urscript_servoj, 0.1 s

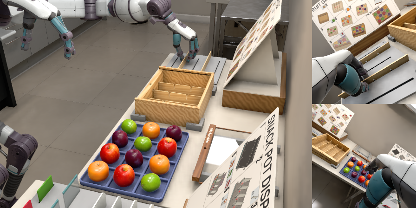R joints 145 58 -72 133 84 -98 73, 576 -172 1101, 0 0 -100, 100 0 0, 119, tips 21 -14 152, 30 130 154, 6 130 155. L joints 89 67 -45 99 61 -65 26, 819 475 841, 6 0 -100, -100 0 -6, 7, tips 21 -45 154, 33 -72 155, 9 -73 154. Torso joints 271. Base. Camera 1154 -966 1459, -27 82 -50, 95 31 -1
servoj([2.5235, 1.0150, -1.2486, 2.3181, 1.4690, -1.7151, 1.2679]) # right
rq_move(0) # right
set_thumb([0.021, -0.014, 0.152]) # right
set_index([0.030, 0.130, 0.154]) # right
set_middle([0.006, 0.130, 0.155]) # right
servoj([1.5605, 1.1767, -0.7821, 1.7195, 1.0653, -1.1381, 0.4622]) # left
rq_move(240) # left
set_thumb([0.021, -0.045, 0.154]) # left
set_index([0.033, -0.072, 0.155]) # left
set_middle([0.009, -0.073, 0.154]) # left
set_torso([0.271])
set_base([0.000, 0.000, 0.0000])

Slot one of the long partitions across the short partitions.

rq_move(255) # left
set_thumb([0.021, -0.050, 0.153]) # left
set_index([0.033, -0.066, 0.155]) # left
set_middle([0.009, -0.068, 0.154]) # left
